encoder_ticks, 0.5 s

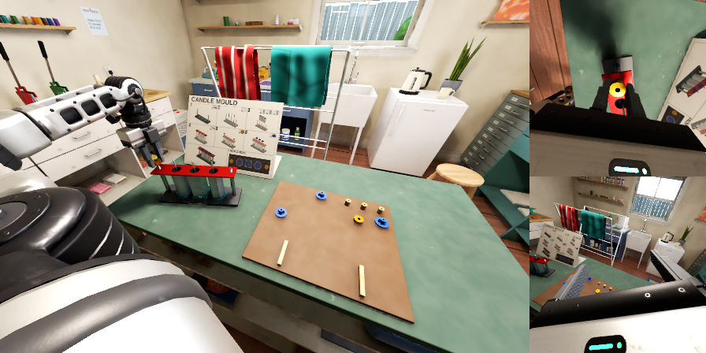R joints 53 57 -3 137 -101 64 3, 394 -161 457, 74 67 -7, 63 -66 40, 110. L joints 91 107 -85 84 -91 96 83, 241 640 150, 0 -1 -100, 96 26 0, 26. Torso joints 434. Base. Head 41 38. Camera 105 57 460, 60 52 -61, 66 -75 0
2651,2693,2017,3610,894,2771,2078,110,3082,3261,1084,3005,1018,3141,2989,26,434,0,0,2048,2517,2475

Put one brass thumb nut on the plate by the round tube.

2652,2693,2017,3610,893,2771,2078,110,3073,3263,1064,3006,1024,3113,2989,0,434,0,0,2048,2515,2475
